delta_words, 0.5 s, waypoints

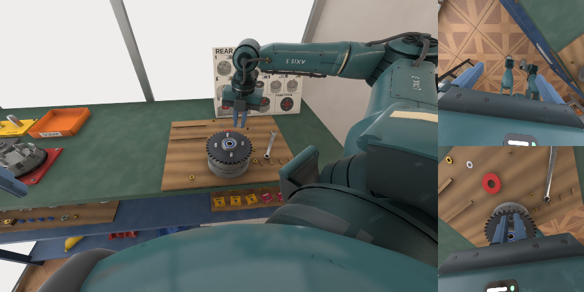R 68 345 431, 0 100 1, 97 0 -25, 14. L -353 224 86, 0 100 0, 79 0 62, 110. Base. Head -38 47. Camera 484, 0 73 69, 100 0 0

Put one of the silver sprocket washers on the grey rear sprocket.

R left 38 down 14 near 19 tipnear 1 close 14 L right 0 tipaway 0 B500500500 E501500
